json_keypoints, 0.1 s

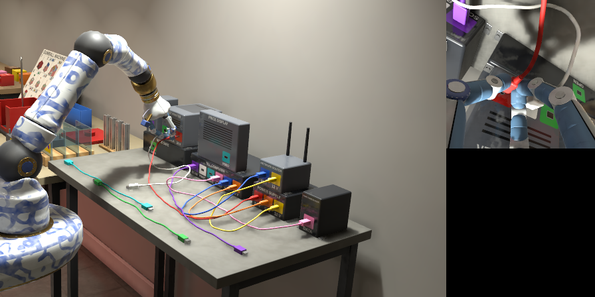R 636 227 117, 48 3 -88, -7 100 -1, 4, tips 0 -20 144, 2 2 145, -7 1 146. Base. Camera -424 -1419 653, 59 75 -28, 80 -60 6
{"arm": {"points": [579.5, 224.2, 222.5, 637.3, 215.6, 117.0, 635.7, 239.4, 116.9], "thumb": [0.0, -20.2, 144.5], "index": [2.4, 1.5, 144.6], "middle": [-6.6, 1.2, 145.9]}, "base": [0.0, 0.0, 0.000]}

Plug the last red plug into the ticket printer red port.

{"arm": {"points": [584.0, 224.1, 222.2, 643.3, 202.1, 117.1, 640.0, 252.3, 116.8], "thumb": [0.0, 4.9, 130.4], "index": [-28.6, -16.5, 113.6], "middle": [27.4, -15.9, 112.9]}}
